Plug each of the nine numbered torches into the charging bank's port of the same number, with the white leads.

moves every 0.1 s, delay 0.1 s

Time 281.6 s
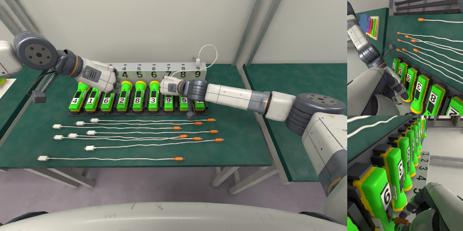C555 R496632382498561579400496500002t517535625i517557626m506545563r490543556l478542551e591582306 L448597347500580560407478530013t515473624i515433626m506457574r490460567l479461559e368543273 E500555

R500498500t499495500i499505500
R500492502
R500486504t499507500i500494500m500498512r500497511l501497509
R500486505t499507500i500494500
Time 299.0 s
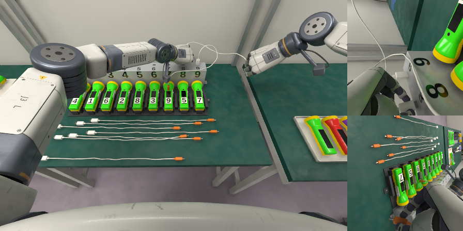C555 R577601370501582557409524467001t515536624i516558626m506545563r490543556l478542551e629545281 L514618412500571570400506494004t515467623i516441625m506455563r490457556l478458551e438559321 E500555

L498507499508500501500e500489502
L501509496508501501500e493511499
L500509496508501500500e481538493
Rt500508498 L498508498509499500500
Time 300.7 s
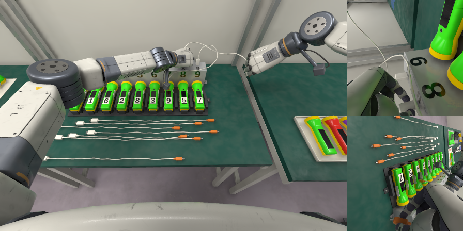C555 R577601370501582557409524467001t515536625i516558626m507545563r490543556l478542551e629544281 L514618410500559581400506495005t515468623i516441625m506455563r490457556l478458551e432566319 E500555

L500499500t500503500i500497500
L500497501t500504500i500496500
L500491502
L500486503t500496501i500505500m500501512r500503510l501503509
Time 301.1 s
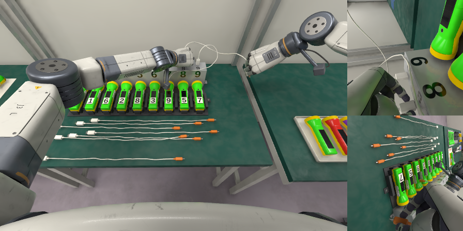C555 R577601370501582557409524467001t515536625i516558626m507545563r490543556l478542551e629544280 L514617410499559580400506495009t515471624i516438626m506455563r490457556l478458551e432566319 E500555

L500486503t500496501i500505500
L500489503t500496501i500506500
L500494502t500497499i501504499m500500503l500500502
Lt501491497i502510497m500500498r500500499l500499499
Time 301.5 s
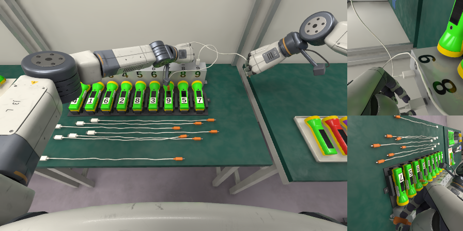C555 R577601370501582557409524467001t515536625i516558626m507545563r490543556l478542551e629544280 L514613411499559580400506495007t515470625i515440626m506456574r490460565l479461560e433561319 E500555

Lt501486496i502513495m500500497r500500497l501500497
Lt501490498i502510497m500500497l501500497
Lt500497499i500503499m500500497r500500497l501500497
L500502499m500500497r500500497
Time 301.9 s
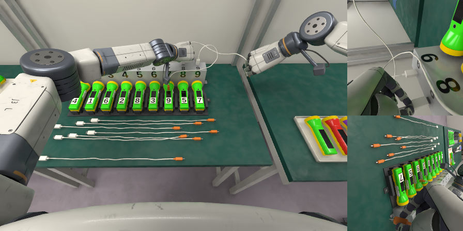C555 R577601370501582557409524467001t515536625i516558626m507545563r490543556l478542551e629544280 L514612412499559581400506495000t516461623i517448624m507456572r490460563l479461557e433561319 E500555

L499504498t500497499i500504499m500500497l500500498
L497506496m500500497r500500497l500500498
L496508495t500495499i501506498m500500497l500500498
L495509495t501493498i502508497m500500497r500499497l500499498
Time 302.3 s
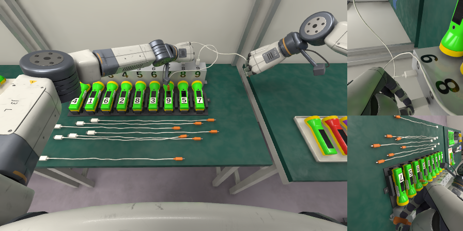C555 R577601370501582557409524467001t515536625i516558626m507545563r490543556l478542551e629544281 L514612411500559581400506495000t515462623i517448624m507456568r490460560l479461555e432562319 E500555

L497509497t501491497i502510496m500500497l500499498
L497509499t501490497i502512495m500500497
Lt501489496i502514494r499499499l500499498
Lt502488496i503515494m500499498r499499499
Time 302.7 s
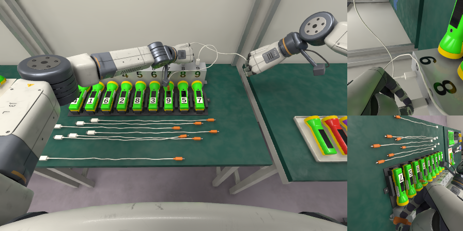C555 R577601370501582557409524467001t515536625i516558626m507545563r490543556l478542551e629545281 L513612410500559581400507495000t515461623i517447625m507456565r491459557l479460552e430564319 E500555

Ll500499499
Lr500499499
Lt501488495i502516493
Lr500499499
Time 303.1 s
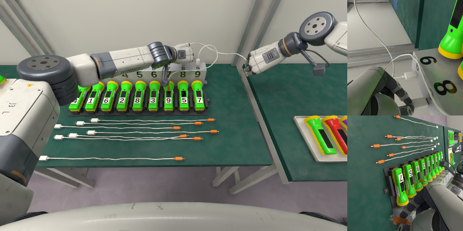C555 R577601370501582557409524467001t515536625i516558626m507545563r490543556l478542551e629545281 L513612410500558581400507495000t516460623i518447625m507455563r490458556l478459551e430564319 E500555

L498509502
L498508504
L499507505
hold
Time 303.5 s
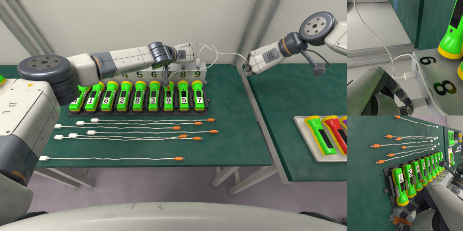C555 R577601370501582557409524467001t515536625i516558626m507545563r490543556l478542551e629545281 L514612410500559581400507495000t515460623i516447625m507455563r490457556l478459551e430563319 E500555

L499507503
hold
hold
L498509503
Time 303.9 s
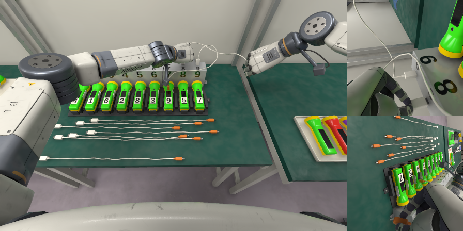C555 R577601370501582557409524467001t515536625i516558626m507545563r490543556l478542551e629545281 L514612411500559581400506495000t515460623i516447625m507455563r490457556l478459551e431563319 E500555

L498512504
L497516504
L496518503
L496518503
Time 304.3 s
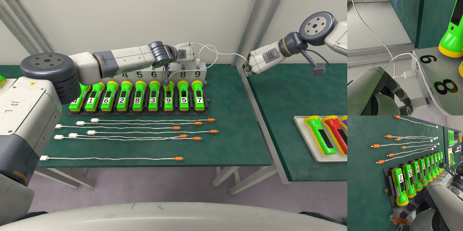C555 R577600370501582557409524467001t515536625i516558626m507545563r490543556l478542551e629545281 L514613412500558581400507495000t514460622i516447625m507455563r490457556l478459551e432563320 E500555

hold
L496514501
hold
hold
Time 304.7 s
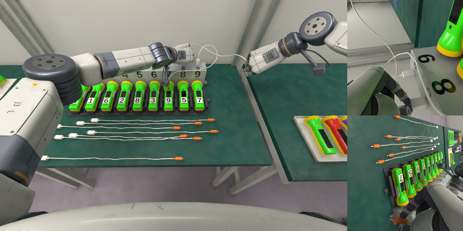C555 R577601370501582557409524467001t515536625i516558626m507545563r490543556l478542551e629545281 L514614412500558581400507496000t514459622i516447625m507455563r490457556l478459551e432563320 E500555

hold
hold
hold
R496501503 L497509500499500501500t503491497i503514494m500500501r500500501
R492502503500500500500 L499504500t502499500i501504498m500500502r500501504l501502502
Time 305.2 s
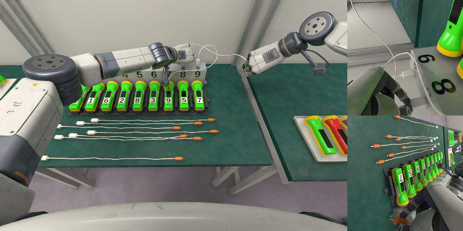C555 R577601370501582557409524467001t515536625i516558626m507545563r490543556l478542551e628545281 L514614412500558581400507496000t514459622i516447625m507455563r490457556l478459551e432564320 E500555

R483502503 L499501500t501508502i499493500m500500506r500502508l501502505
R476502503501501501500 L500500499500500500500t501512502i498489500m500501506r500501506l501502508
R467502503 L500497495t501513502i498488501
R461503504501501501500e488496516 L500493490i499490501m500500503r500500502
